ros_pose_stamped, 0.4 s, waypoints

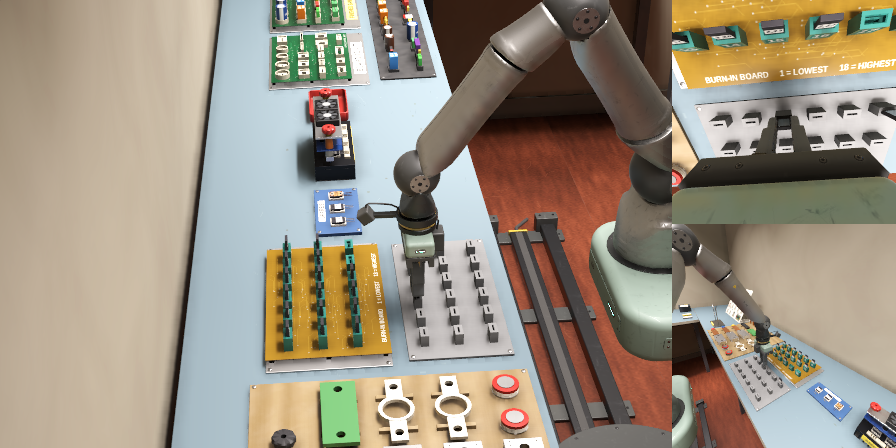R 473 69 849, 0 0 -100, 0 -100 0, 19. Base. Camera 632 1659 1984, -1 -85 -53, -100 4 -4
pose: {position: {x: 0.4733, y: 0.0690, z: 0.8493}, orientation: {x: -1.000, y: -0.002, z: 0.001, w: 0.000}}
gripper: {position: 0.0188}
base: {forward: 0.0000, left: 0.0000, turn_left: 0.000}

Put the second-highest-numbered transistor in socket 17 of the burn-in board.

pose: {position: {x: 0.4734, y: 0.0690, z: 0.8841}, orientation: {x: -1.000, y: -0.002, z: 0.001, w: 0.000}}
gripper: {position: 0.0000}
base: {forward: 0.0000, left: -0.0001, turn_left: 0.000}
